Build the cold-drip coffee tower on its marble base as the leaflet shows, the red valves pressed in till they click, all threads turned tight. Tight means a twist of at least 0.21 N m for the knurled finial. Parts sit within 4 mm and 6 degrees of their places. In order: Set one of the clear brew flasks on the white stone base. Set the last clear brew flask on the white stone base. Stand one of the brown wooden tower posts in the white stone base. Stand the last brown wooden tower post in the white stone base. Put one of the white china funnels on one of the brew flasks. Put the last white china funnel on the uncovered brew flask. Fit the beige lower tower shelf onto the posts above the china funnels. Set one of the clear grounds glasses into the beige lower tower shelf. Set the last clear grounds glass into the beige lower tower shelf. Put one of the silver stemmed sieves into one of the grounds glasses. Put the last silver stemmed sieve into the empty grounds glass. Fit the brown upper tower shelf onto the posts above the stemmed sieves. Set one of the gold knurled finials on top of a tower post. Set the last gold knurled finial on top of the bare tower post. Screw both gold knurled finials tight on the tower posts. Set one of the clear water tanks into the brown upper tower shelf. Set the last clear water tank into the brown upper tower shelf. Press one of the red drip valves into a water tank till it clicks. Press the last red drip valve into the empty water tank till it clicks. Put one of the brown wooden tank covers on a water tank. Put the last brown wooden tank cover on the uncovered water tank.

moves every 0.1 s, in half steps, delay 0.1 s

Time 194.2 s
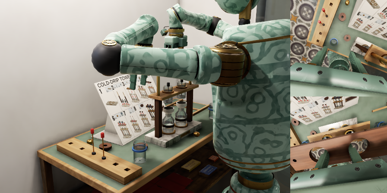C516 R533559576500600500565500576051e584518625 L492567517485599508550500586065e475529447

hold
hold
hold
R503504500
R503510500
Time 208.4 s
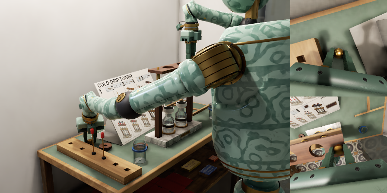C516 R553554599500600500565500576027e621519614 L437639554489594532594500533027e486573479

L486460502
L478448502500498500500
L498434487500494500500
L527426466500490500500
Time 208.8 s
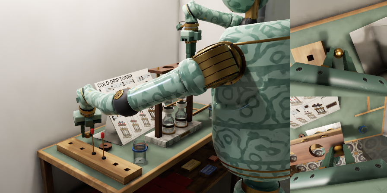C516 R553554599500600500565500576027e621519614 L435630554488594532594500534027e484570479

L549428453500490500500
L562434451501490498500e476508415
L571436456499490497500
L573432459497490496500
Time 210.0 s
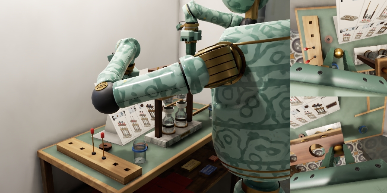C516 R553554599500600500565500576027e621519614 L476581538482594530586500551027e471559455

L571416524498496499500
L571416528498496499500
L569414532e511414562
L570416534501498498500
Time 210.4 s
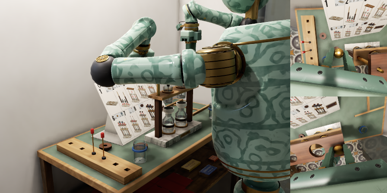C516 R553554599500600500565500576027e621519614 L490564543481594529584501554027e470542465

L570420539501498498500
L569428541501496498500
L564454542
L554482539500498500500e531480552
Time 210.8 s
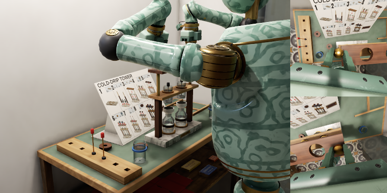C516 R553554599500600500565500576027e621519614 L505548551481594528583500556027e475524478

L529506526e518504534
L509518514
L500514504
L500506500
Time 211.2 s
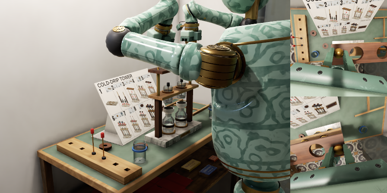C516 R553554599500600500565500576027e621519614 L510550556481594528583500556027e480522485

hold
hold
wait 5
L504504493
L509510487
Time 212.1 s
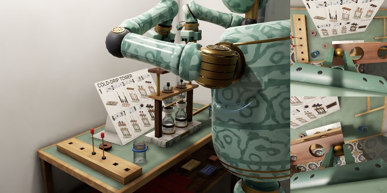C516 R553554599500600500565500576027e621519614 L510550555481594528583500556027e479523485

L512512486
L511510488
L505508494
L500506500
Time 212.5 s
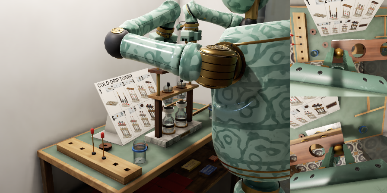C516 R553554599500600500565500576027e621519614 L512552552481594528583500556027e478523484

L496506503
L496504503
L496504503
L495506504
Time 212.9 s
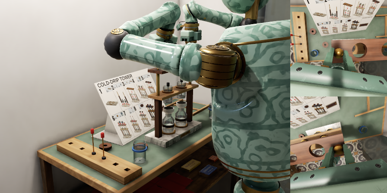C516 R553554599500600500565500576027e621519614 L512553553481594528583500556027e478524484

L496508503
L498510504
hold
hold
hold
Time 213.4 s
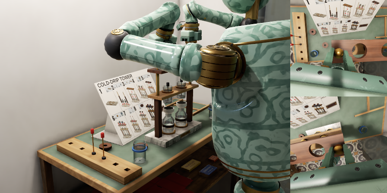C516 R553554599500600500565500576027e621519614 L511553553481594529583500556027e478524484

L501512498
L504512497
L502512496
hold
hold
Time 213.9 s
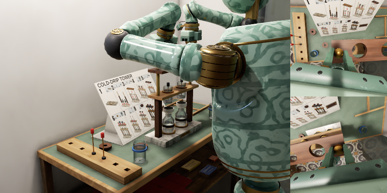C516 R553554599500600500565500576027e621519614 L512553553480594529583500556027e478524484

hold
L499512502498500499522
hold
hold
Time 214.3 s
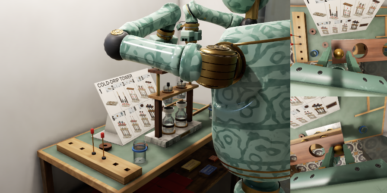C516 R553554599500600500565500576027e621519614 L512555553480594529583500556049e478524484

hold
L501492498
L500482500
L500468500498498499500
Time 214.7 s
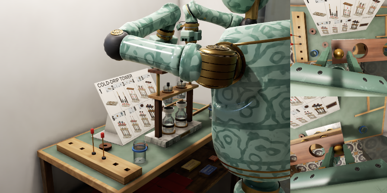C516 R553554599500600500565500576027e621519614 L512553553481594528583500556049e478523484

L500454500494494495500e512462506
L500454500489490490500
L500466500482484486500
L499478497480480483500
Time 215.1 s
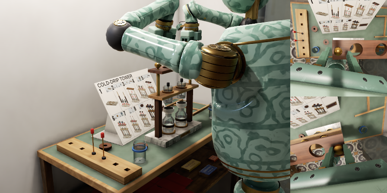C516 R553554599500600500565500576027e621519614 L512545553484596522579500561049e480517484

L501484498481480481500
L501490498482482482505
L500494500483482484500
L500500500487486486500
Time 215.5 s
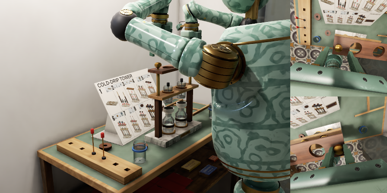C516 R553554599500600500565500576027e621519614 L512542552496600505569500573054e485508486

L500508500491492491500
L500510500496496495500
hold
hold
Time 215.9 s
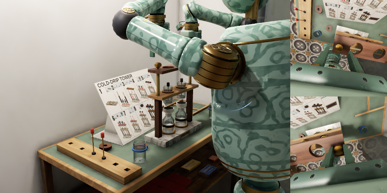C516 R553554599500600500565500576027e621519614 L512544552500600500565500576054e485508487

hold
L500508500
L500520500
L502534501
L502542501e490536506
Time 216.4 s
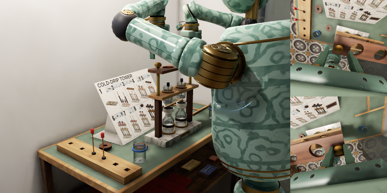C516 R553554599500600500565500576027e621519614 L512547552500600500565500576054e485510487

L500538500
L500526500
L500516500
L500510500
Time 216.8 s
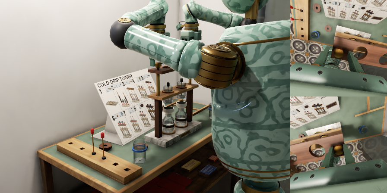C516 R553554599500600500565500576027e621519614 L512553552500600500566500576054e483516488

hold
hold
L500500500500500500460
L500500500500500500460
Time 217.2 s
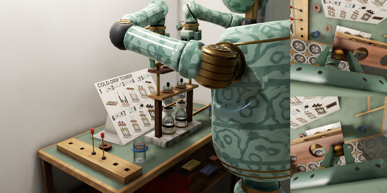C516 R553554599500600500565500576027e621519614 L512554552500600500566500576049e482517488

L500500500500500500467
hold
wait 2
R502506501500542500500 L500500500499542502500
R500506500498584499500 L500502500499584502500e500534513
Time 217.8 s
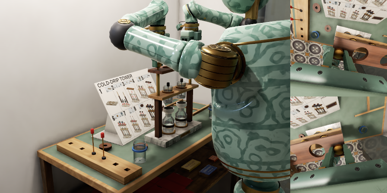C516 R553554599500600500568500574027e621519614 L512554552500600500568500574027e482517488

R501506498498602499500 L500502500499602502500
R501504498500604500500 L500502500499602502500e501520507
R503504499499604502500e510480494 L500502500499604502500e499502497
R503502499499598502500 L500502500501596503500e500500500
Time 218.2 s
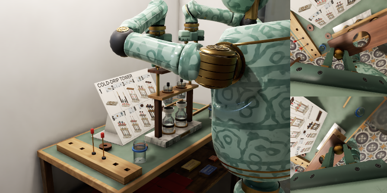C516 R553554599500600500600500500027e623512612 L512554552500600500600500500027e482522490

R501502498500562500500 L500502500499560502500
R498502499500524500500 L500502500499524502500
hold
hold
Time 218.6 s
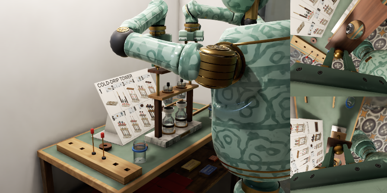C516 R553554599500600500596500473027e623510611 L512554552500600500596500472027e482523490

R501502498500500500519 L498502499500498500519
hold
hold
hold
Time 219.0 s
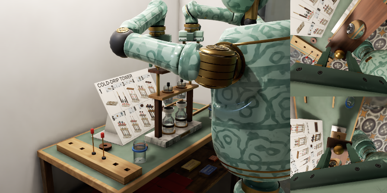C516 R553555599500600500596500472046e623510611 L512555552500600500596500473046e482523490

R500498500499492502500 L503500499502496501500
R500500500500454500500 L500500500500484500500
R500500500500414500500 L500500500500470500500
R501500498500392500500 L501498498500464500500
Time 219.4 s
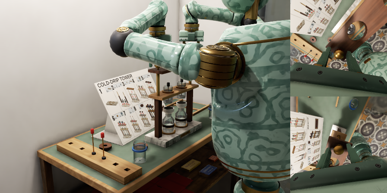C516 R553555599500600500600500494046e623511612 L512555552500600500598500480046e482523490

R503498499500388500500 L501498498500462500500
R503500499500388500500e488536510 L501498498500462500500
R500500500500390500500 L500498500500462500500
R500500500502390501500 L500500500500462500500
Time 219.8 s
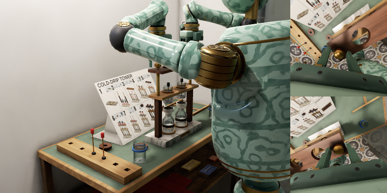C516 R553554599500600499573501569046e622518613 L512555552500600500600500508046e482519488

R501498498502390501500 L500498500500462500500
R501500498501388498500e493506501 L501498498501462498500
R500500500501388498500e498494499 L501498498501462498500
R500498500502390501500e503494499 L501498498500464500500
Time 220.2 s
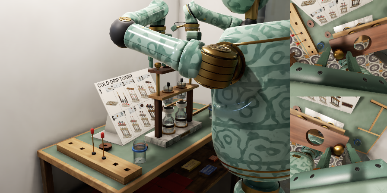C516 R553554599500600500490500599046e620522614 L512555552500600500592500539046e483514487

R501500498502390501500e500500500 L503500499500464500500
R501498498500388500500e496502500 L502498501500462500500
R501500498500388500500e496502500 L500500500500462500500
R500498500500388500500e500500500 L500498500501462498500
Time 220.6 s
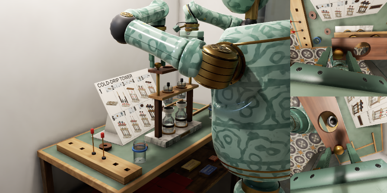C516 R553554599500600500427500569046e620522614 L512555552500600500580500560046e483512486

R503500499502390501500e500500500 L501498498501462498500
R501498498502390501500e500500500 L501498498500464500500
R501500498500390500500e498496499 L501498498500464500500
R500498500500388500500e503494499 L500498500500462500500
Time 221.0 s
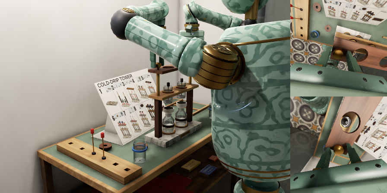C516 R553554599500600500401500485046e620522614 L512555552500600500558500581046e484507485

R500500500500388500500e500500500 L500500500500462500500
R500498500502388501500e500500500 L500498500500464500500
R501498498502388501500e502504501 L501498498500464500500
R501498498500390500500e502502501 L501498498501462498500
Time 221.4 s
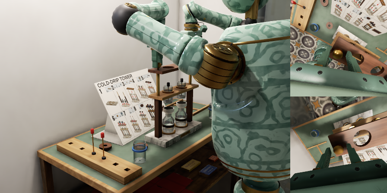C516 R553554599500600500436500423046e620522614 L512555552499600500537500593046e485505485

R501500498500390500500e500500500 L501498498501462498500
R500500500500388500500e500500500 L500498500500462500500
R503498499500388500500e500500500 L502498501500464500500
R503498499500388500500 L503500499500462500500
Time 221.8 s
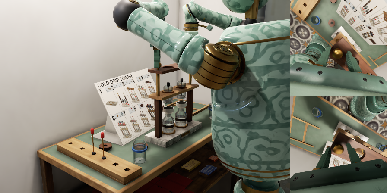C516 R553554599500600500512500401046e620522614 L512555552500600500509500600046e487501484

R500498500500390500500 L501498498500462500500
R498498499500390500500 L500498500500462500500
R501500498500396500500 L500498500501466498500
R501500498500434500500 L501498498501478498500
